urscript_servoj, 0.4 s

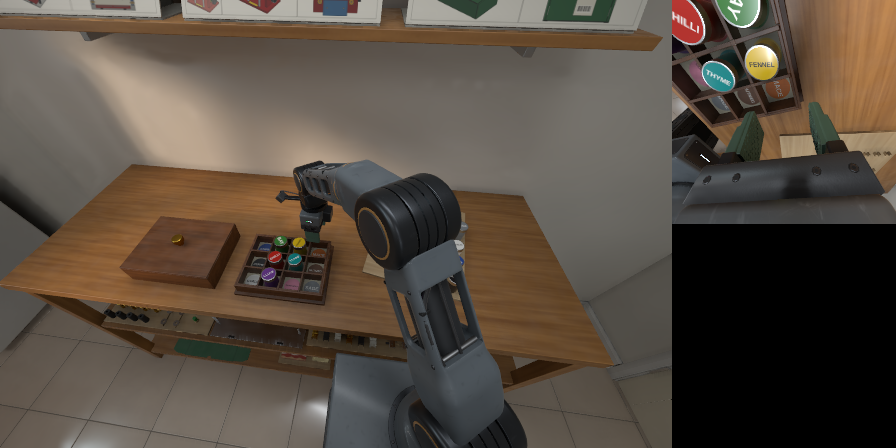R joints -35 35 87 0 58 -51, 484 294 1005, 0 0 -100, 100 -8 0, 57. Torso joints 543. Base. Camera 17 176 1569, 66 8 -75, 13 -99 0
servoj([-0.6056, 0.6186, 1.5122, 0.0028, 1.0069, -0.8892])
rq_move(100)
set_torso([0.543])
set_base([0.000, 0.000, 0.0000])

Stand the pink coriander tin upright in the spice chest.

servoj([-0.4205, 0.5334, 1.6339, -0.0036, 0.9710, -0.8494])
set_base([0.000, 0.000, 0.0003])
